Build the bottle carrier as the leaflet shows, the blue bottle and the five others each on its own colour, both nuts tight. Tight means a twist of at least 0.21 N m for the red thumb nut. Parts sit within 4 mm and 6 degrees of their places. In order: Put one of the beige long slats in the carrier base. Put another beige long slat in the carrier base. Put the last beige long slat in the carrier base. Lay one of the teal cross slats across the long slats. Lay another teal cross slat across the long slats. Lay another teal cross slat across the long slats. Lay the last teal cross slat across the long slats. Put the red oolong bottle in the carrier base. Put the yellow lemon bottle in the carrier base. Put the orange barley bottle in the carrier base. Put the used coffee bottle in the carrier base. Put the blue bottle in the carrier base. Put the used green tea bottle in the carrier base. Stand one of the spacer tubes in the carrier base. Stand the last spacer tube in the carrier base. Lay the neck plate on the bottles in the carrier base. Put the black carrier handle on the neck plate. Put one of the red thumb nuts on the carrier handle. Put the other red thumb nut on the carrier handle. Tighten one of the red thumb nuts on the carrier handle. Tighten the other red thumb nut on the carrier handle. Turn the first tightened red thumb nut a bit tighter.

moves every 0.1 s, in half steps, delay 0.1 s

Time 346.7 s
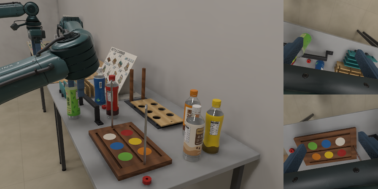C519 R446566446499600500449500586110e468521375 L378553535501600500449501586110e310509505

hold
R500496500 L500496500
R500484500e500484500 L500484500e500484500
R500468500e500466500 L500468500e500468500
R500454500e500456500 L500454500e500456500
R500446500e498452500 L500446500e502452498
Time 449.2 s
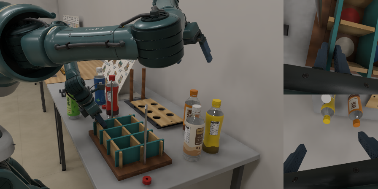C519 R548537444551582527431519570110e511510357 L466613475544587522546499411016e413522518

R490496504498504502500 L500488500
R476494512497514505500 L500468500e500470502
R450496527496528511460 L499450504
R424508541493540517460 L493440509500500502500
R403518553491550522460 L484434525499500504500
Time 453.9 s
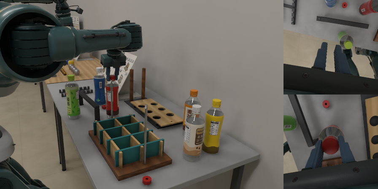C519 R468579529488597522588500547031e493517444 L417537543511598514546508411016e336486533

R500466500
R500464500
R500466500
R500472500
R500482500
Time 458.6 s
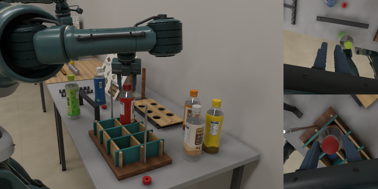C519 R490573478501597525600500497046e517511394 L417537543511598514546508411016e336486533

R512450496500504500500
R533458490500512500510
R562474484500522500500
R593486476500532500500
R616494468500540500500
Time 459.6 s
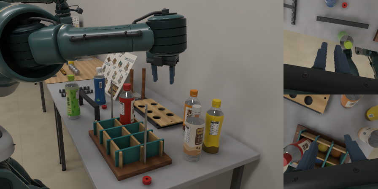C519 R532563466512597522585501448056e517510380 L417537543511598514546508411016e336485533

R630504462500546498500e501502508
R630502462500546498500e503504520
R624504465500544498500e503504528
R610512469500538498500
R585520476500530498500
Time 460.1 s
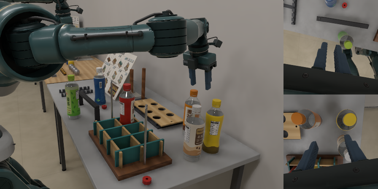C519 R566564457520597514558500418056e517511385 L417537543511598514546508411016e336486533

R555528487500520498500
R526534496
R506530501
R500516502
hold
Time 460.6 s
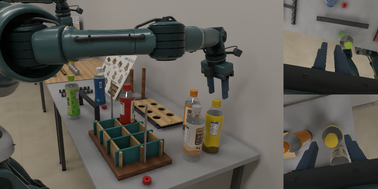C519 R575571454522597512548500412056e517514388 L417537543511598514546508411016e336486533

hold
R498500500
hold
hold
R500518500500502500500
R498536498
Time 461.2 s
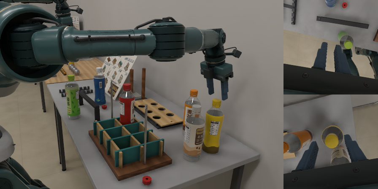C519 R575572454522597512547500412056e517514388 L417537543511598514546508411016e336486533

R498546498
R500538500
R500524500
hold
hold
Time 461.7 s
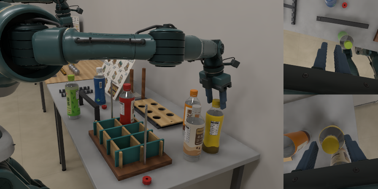C519 R575580454522597512547500412056e517517388 L417537543511598514546508411016e336486533

R500500500500500500460
R500500500500500500460
R500500500500500500460
R500500500500500500460
R500500500500500500464
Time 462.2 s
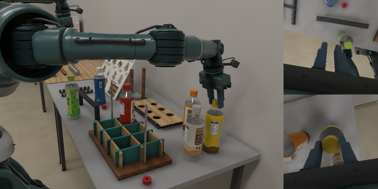C519 R575580454522597512547500412031e517517388 L417537543511598514546508411016e336486533

hold
R500498500
R500488500
R500474500
R500466500
R500464500
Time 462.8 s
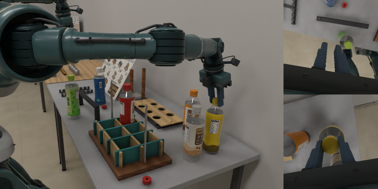C519 R575577454522597511547500412031e517516388 L417537543511598514546508411016e336486533

R500466500
R500472500
R502482500
hold
R500500500
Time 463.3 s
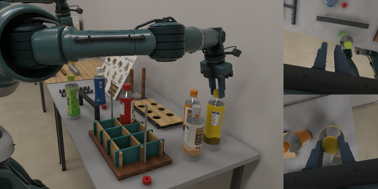C519 R575570454522597512547500412031e517514388 L417537543511598514546508411016e336486533

hold
hold
R500480500500498500500
R496454503500496500500
R489424508500492500500
R478406514500490500500
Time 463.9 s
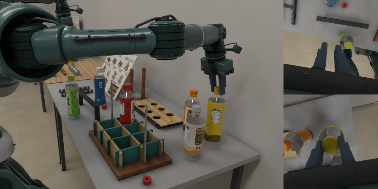C519 R575564454522597512549500413031e517511388 L417537543511598514546508411016e336486533

R458396525500486500500e495452505
R439400535498484500500
R418414546498484500500
R403434553500484502500
R391454551500482502500
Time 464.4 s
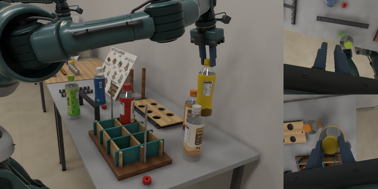C519 R560540463521597514560499420031e515500389 L417537543511598514546508411016e336486533

R383468542500482502500
R376484525500482500500
R373496507500482500500
R374512487498484502500
R376526472498484502500e498498466
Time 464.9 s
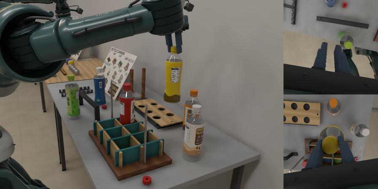C519 R528534469519597518572499430031e515498386 L417537543511598514546508411016e336486533

R383540465500482502500
R392554461500480502500
R415572467499480504500
R444582479499482504500
R470572491500486502500
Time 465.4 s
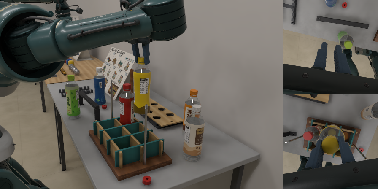C519 R502547461515597520582499443031e515503378 L417537543511598514546508411016e336486533

R489552496
R498526498
hold
hold
R500516500
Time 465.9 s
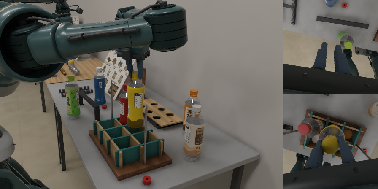C519 R499556460513597521585500447031e516506377 L417537543511598514546508411016e336486533

R500530500
R500538500
R500538500
R500546500
R500552500e502510500
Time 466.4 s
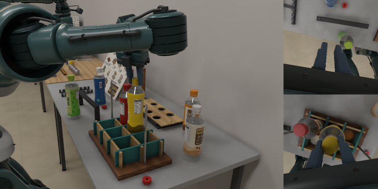C519 R499564460513597521585500447031e516509378 L417537543511598514546508411016e336486533

R500546500500498500500e501508504
R500534500
R500524500
R500520498
R500512498
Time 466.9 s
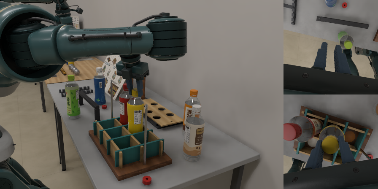C519 R499574460513597521585500448031e517512378 L417537543511598514546508411016e336486533

hold
hold
hold
R500504500498500500515
hold
hold
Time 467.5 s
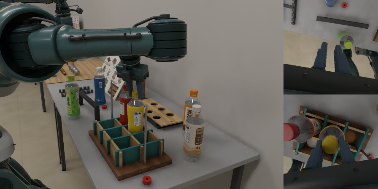C519 R499575460513597520585499448037e517512378 L417537543511598514546508411016e336486533

hold
R500488500
R500470500
R502454502502502500500
R507448503502504500500
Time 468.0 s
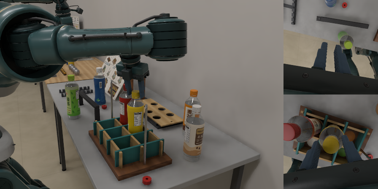C519 R499572460513597520585499448046e516510378 L417537543511598514546508411016e336486533

R524456510502512500510
R550470522504524497500
R576486532505536495500
R598496540507548493500
R613502546509554490500e503496542
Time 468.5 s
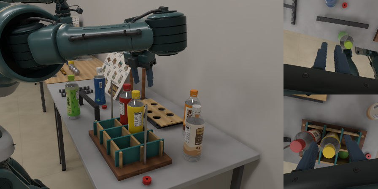C519 R511563465520596520573500431056e517509382 L417537543511598514546508411016e336486533

R619502547508556488500e501492555
R621502547506558487500
R619502547506558487500
R617504545504558485500
R612506542504554485500
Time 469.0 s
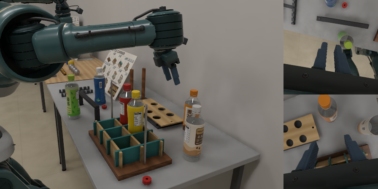C519 R542564477537592510529499404056e516508399 L417537543511598514546508411016e336486533

R595512535502546488500
R571522527500534490500
R543528517501522494500
R519534507501510496500
R506528501
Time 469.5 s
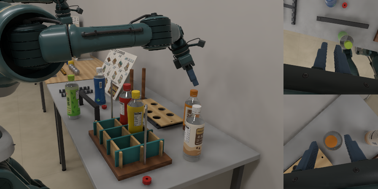C519 R561569484545589497497499400056e512513415 L417537543511598514546508411016e336486533

R500516500
hold
hold
hold
R502518500
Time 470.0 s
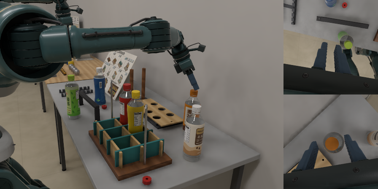C519 R561572484546589497497499400056e512514415 L417537543511598514546508411016e336486533

R502538500
R502548500
R500540500
R500524500
hold
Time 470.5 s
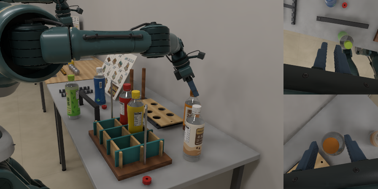C519 R561581484546589497497499400056e512518416 L417537543511598514546508411016e336486533

R500500500
R500500500500500500460
R500498500500500500460
R500500500500500500460
R500500500500500500460
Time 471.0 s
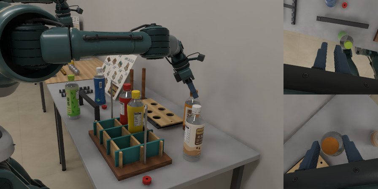C519 R561581484546589497497499400039e512518416 L417537543511598514546508411016e336486533

R500500500500500500466
hold
R500498500
R500488500
R500476500
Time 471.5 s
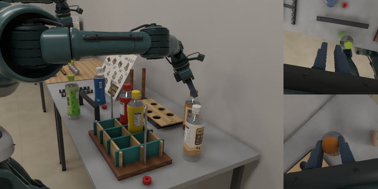C519 R561581484546589497497499400030e512518416 L417537543511598514546508411016e336486533

R500466500
R500464500
R500466500
R500472500
R500484500
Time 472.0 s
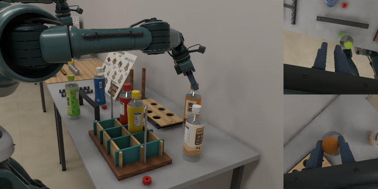C519 R562572484546589498497499400030e513514415 L417537543511598514546508411016e336486533

R500494500
hold
hold
R488484490
R472470476e510474462
R446462454e516468437
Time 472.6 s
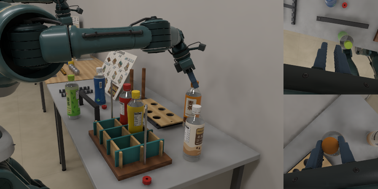C519 R560569483546589498497499400030e514511411 L417537543511598514546508411016e336486533

R422464436e515466422
R406464422
R399466418498502502500
R396466414
R396468414
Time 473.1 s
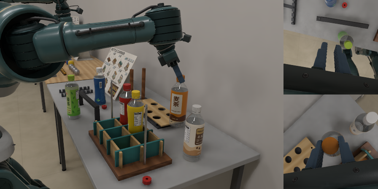C519 R538560465547588498497499400030e516505389 L417537543511598514546508411016e336486533

R397468416
R399472420
R413482429e493490457
R432498443e495494468
R460518466e497500484
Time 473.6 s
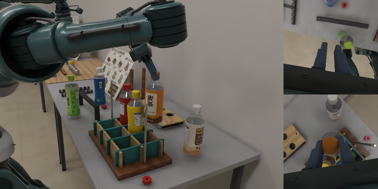C519 R514553445547588498497499400030e515503375 L417537543511598514546508411016e336486533

R484530487e501510496
R496524499
hold
hold
hold
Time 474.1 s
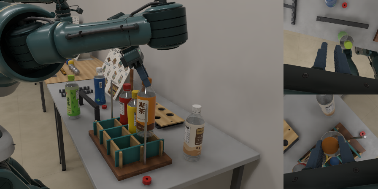C519 R510557442546589497496499400030e515504375 L417537543511598514546508411016e336486533

R500514500
R500530500
R500538500500498498500
R500538500
R500546500
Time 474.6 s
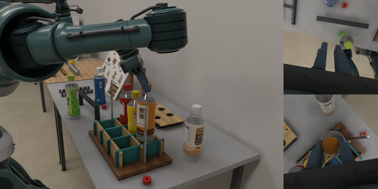C519 R510564442547588497497499400030e516507376 L417537543511598514546508411016e336486533

R500552500
R500546500
R500534500
R500526500
R500520500
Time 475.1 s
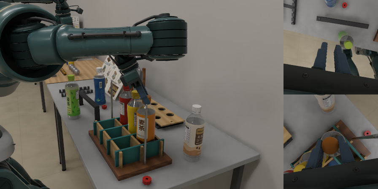C519 R510575442547588497497499400030e516512377 L417537543511598514546508411016e336486533

R500512500
hold
hold
hold
R500504498500500502515
hold
